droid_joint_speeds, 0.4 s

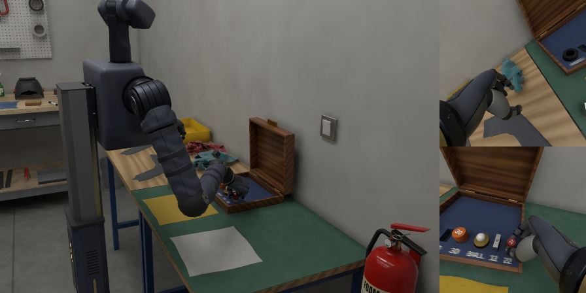R joints 13 24 -49 102 -2 -56 80, 488 -45 881, 11 43 -90, 97 -24 1, 7, tips 15 31 124, 15 62 125, 6 45 63, -10 42 56, -22 42 51. L joints -27 57 16 124 45 -60 23, 410 400 1007, 0 0 -100, -100 0 0, 26, tips 15 -19 124, 15 -75 125, 6 -44 74, -10 -40 66, -21 -39 60. Torso joints 851. Camera -332 -1385 1607, 46 83 -31, 88 -48 1

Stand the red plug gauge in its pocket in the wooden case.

[0.00, 0.00, 0.00, 0.00, 0.00, 0.00, 0.00, 1.00, -0.004, -0.025, 0.010, -0.005, 0.022, 0.010, 0.000, 0.000, 0.000, 0.000, 0.000, 0.000, 0.000, 0.000, 0.000, -0.04, -0.02, -0.01, 0.03, -0.01, 0.02, -0.02, 0.71, 0.002, 0.009, 0.000, 0.000, -0.004, 0.000, 0.000, 0.000, 0.000, 0.000, 0.000, 0.000, 0.000, 0.000, 0.000, 0.000]
